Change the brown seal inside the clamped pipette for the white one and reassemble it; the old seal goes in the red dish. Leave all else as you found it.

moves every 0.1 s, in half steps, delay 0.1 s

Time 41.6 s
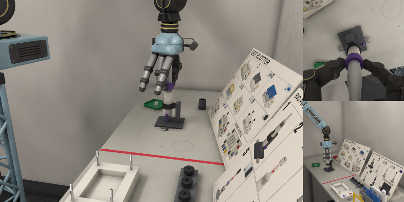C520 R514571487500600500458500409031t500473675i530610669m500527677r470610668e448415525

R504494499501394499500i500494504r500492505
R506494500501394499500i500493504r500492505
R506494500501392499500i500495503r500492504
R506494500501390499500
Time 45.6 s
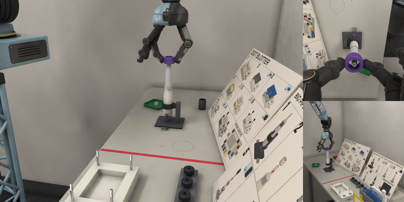C520 R515543488501600500406501535031t500472675i530594676m500527678r470595677e433396459

R549444573501542501500
R564478594500542503500t500517494
R570498600499542501500
R568514598500542500500
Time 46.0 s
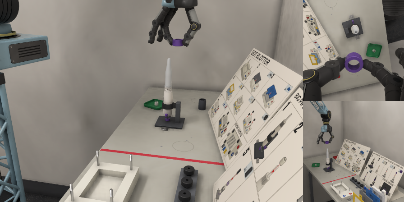C520 R527536505499600500421500561032t500472675i530594676m500527678r470595677e440399468

R564528594501542499500
R554558578501540499500
R542586560499540499500
R524608536499542499500
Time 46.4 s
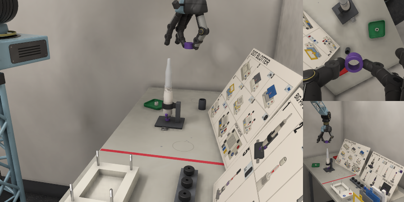C520 R539549522499600499444500583032t500472675i530594676m500527678r470595677e454409479

R510616516500542497500
R501622501500540497500
R497622497500540497500
R499624499501542499500
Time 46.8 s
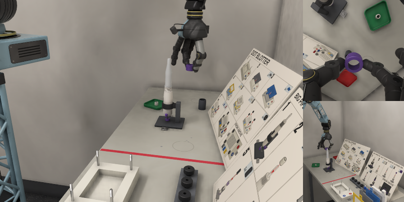C520 R539570523499600499467500595032t500472675i530594676m500527678r470595677e465420487

R499622499501542499500
R500618497501530499500
R499612499500514497500
R497594497
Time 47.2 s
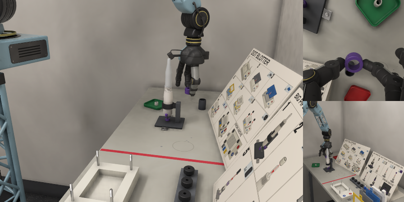C520 R540594523499600500488500599032t500472675i530594676m500527678r470595677e475433493

R497570497
R499544499
R499526499
R500512500
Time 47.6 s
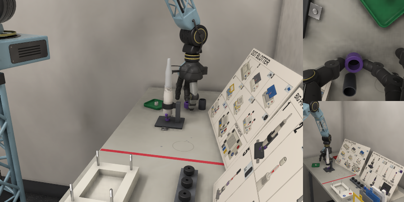C520 R539604523500600500488500599032t500472675i530594676m500527678r470595677e479440495

R500504500500500500500
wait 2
Rt500512496m500480493
R499500499t500504499m500494499
Rt500499500m500500501
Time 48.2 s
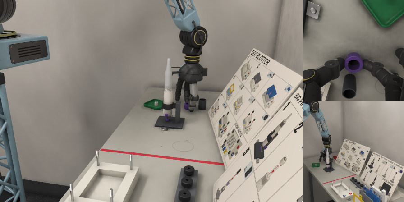C520 R539605523500600500488500599033t500471675i530594676m500527678r470595677e479440494

Rm500501500
hold
Rt500500499m500501500
R500498500t500497500i500504498m500504500r500504498
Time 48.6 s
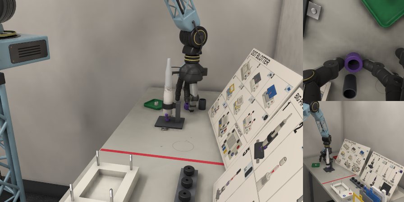C520 R539605522500600500488500599036t500469675i530594676m500528678r470595677e479440494

R500492500t500496500m500505500
R500468500500504500500m500505500
R500438500500508500500i500514493m500502500r500513493
R500406500500510500500i500518490r500516490
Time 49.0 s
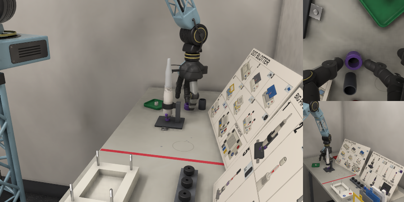C520 R539596522500600500492500600044t500466675i530605671m500533678r470605672e477436494

R499390501500508500500i500520487r500516490
R500382500500508500500i500514490r500515489
R500380500499508501500i500509493r500511491
R500380500500510503500i500505496
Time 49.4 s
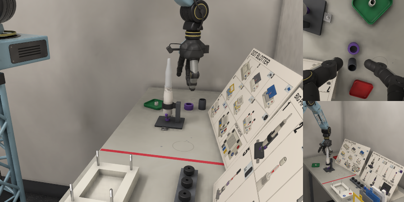C520 R539576522501600500497500600044t500466675i530621660m500533678r470621660e466422491

R499378501500510503500i500503497
R497378497500510500500r500502498
R494380491500508500500
R483392474499508501500
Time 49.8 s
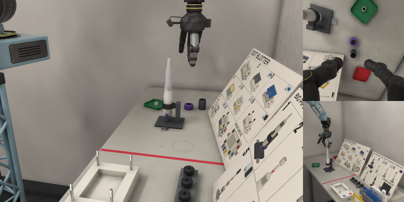C520 R539551522501600500503500600044t500466675i530624657m500533678r470624657e454409489

R468406453499510501500i500501500e435448465
R450434429499510501500e432448460
R439458412501510501500
R433482403501508501500
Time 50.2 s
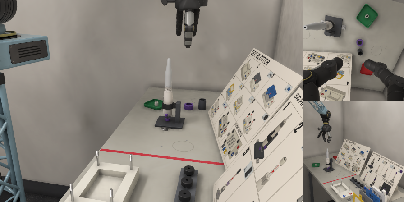C520 R528536507501600500511499599044t500466675i530625657m500533678r470624657e440399482

R434498402500508503500
R434518405499510501500
R441540415499510501500
R459572444499510501500
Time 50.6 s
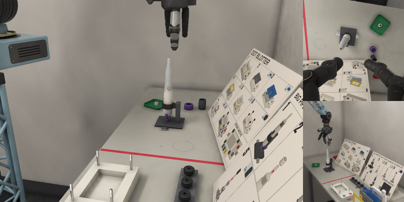C520 R517539490501600500516500599044t500466675i530625657m500533678r470624657e431393476

R482592473499508501500
R497590494500508500500
R500570500500508500500
R497536500
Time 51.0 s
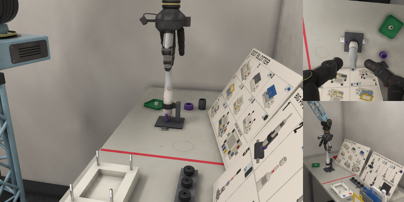C520 R514556487500600500522500597044t500466675i530625657m500533678r470624657e440399475

R499514501
hold
hold
hold
R500510500t500502500m500497500
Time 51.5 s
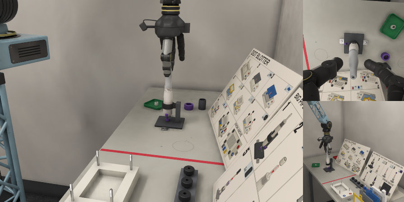C520 R514558487500600500523500597044t500466675i530625657m500533678r470624657e441399475

R500522500t500506500m500493500
R500526500t500509500m500490500
R500520500t500511500m500489500
R499512499t500507501m500494500
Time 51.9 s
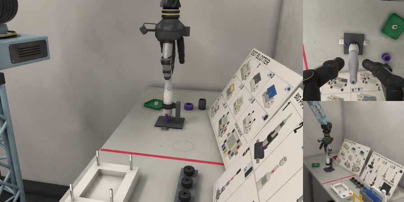C520 R514562487500600500523500597030t500472675i530625657m500525678r470624657e444401475

Rt500502500i500499501m500495499r500499501
R500500500i500499500m500499500r500501500
Rt500503500
Rt500502499m500497499r500500501
